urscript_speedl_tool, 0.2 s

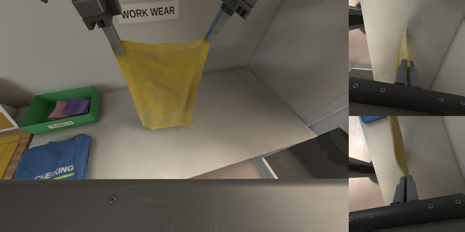R 108 156 395, -43 90 -3, -17 -5 98, 3. L -158 170 348, 10 99 6, -17 -5 98, 4. Base. Head 0 56. Camera 669, 0 83 56, 100 0 0

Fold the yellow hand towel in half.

speedl(in_tool([0.048, -0.089, -0.101, 0.05, 0.01, 0.02]), a=5) # right
rq_move(242) # right
speedl(in_tool([-0.009, -0.086, -0.116, 0.00, 0.00, 0.00]), a=5) # left
rq_move(243) # left
set_base([0.000, 0.000, 0.00])
set_head([0.00, 0.00])
